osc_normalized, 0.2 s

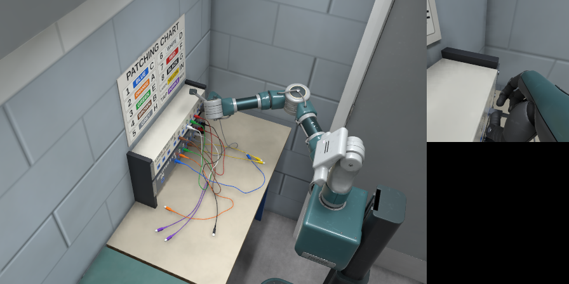R 652 -425 216, 50 -22 -84, -10 -98 19, 5, tips 19 32 107, 18 59 108, 7 45 63, -11 43 56, -22 42 51. Base. Camera 145 774 1345, 25 -65 -72, -92 -39 4

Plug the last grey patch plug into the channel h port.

[-0.108, 0.062, 0.080, -0.001, 0.003, 0.014, 0.82, -0.003, 0.001, -0.002, 0.000, 0.000, 0.000, 0.000, -0.003, 0.012, 0.001, -0.007, 0.010, 0.000, 0.000, 0.000, 0.000, 0.000, 0.000]
